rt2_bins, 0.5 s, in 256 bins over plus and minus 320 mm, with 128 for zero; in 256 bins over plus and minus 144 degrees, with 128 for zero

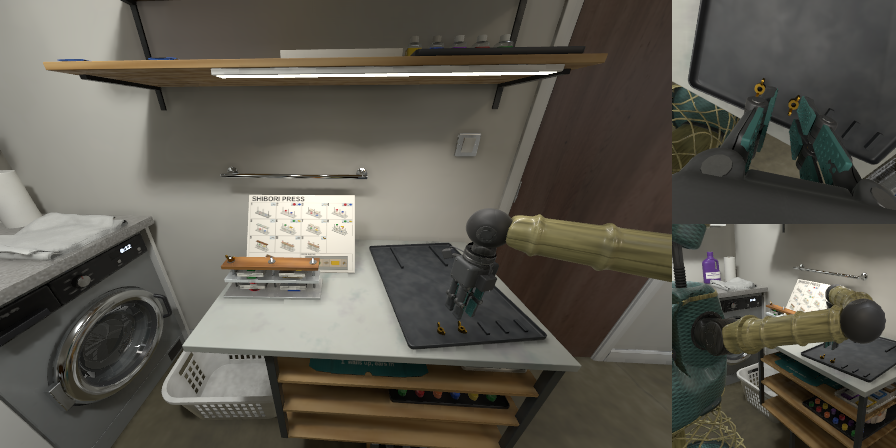R 517 -421 91, 2 2 -100, 6 -100 -2, 27. Base. Camera 141 -19 539, 89 -16 -43, -18 -98 0

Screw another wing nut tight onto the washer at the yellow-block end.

0 125 123 122 128 128 129 193 128 128 128
